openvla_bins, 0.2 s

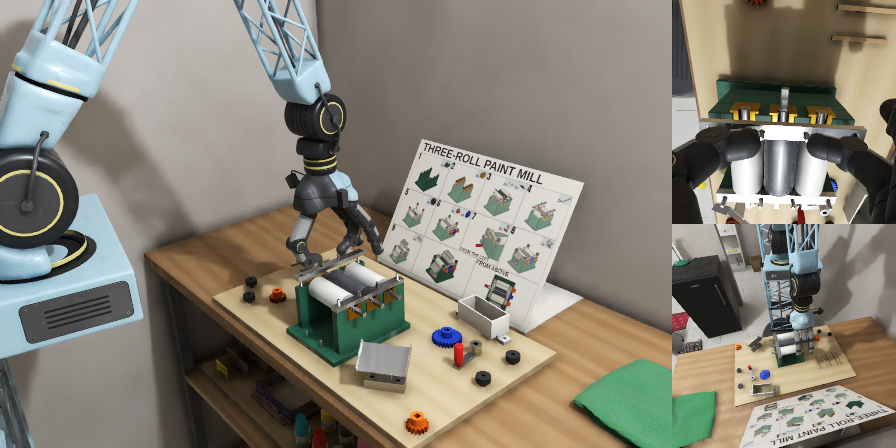R -12 64 1268, 9 91 40, 78 -31 55, 39, tips 0 -32 159, 30 95 176, 0 30 160, -30 95 176. Base. Camera 720, -6 -91 -41

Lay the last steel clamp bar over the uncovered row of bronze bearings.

128 128 128 128 128 128 40 128 128 128 128 128 128 128 128 128 128 128 128 128 128 128
